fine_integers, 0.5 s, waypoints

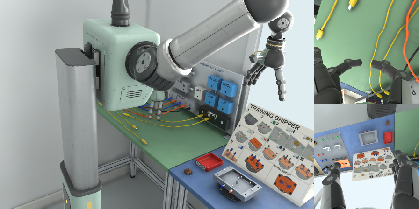R 479 -312 1337, 0 0 -100, 0 100 0, 126, tips 0 -75 145, 23 74 147, 0 74 147, -23 74 147. L 421 304 959, 4 -10 -99, 70 71 -4, 20, tips 0 20 129, 23 -102 129, 0 -18 130, -23 -103 129. Base. Camera -353 -964 1707, 47 78 -42, 87 -49 6
47867,-31161,133665,-11,-31388,2,12610,0,-7534,14508,2303,7366,14673,0,7366,14673,-2303,7365,14673,42128,30382,95877,11615,28328,-1118,1970,0,1958,12871,2303,-10225,12908,0,-1782,13038,-2303,-10250,12926,0,0,0

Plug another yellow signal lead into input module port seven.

47845,-31133,133680,-11,-31386,7,12610,0,-7528,14510,2303,7361,14675,0,7360,14675,-2303,7360,14675,29736,37177,90677,19743,24318,-1599,1977,0,1964,12841,2303,-10232,12899,0,-1851,13033,-2303,-10321,12884,1,3,0
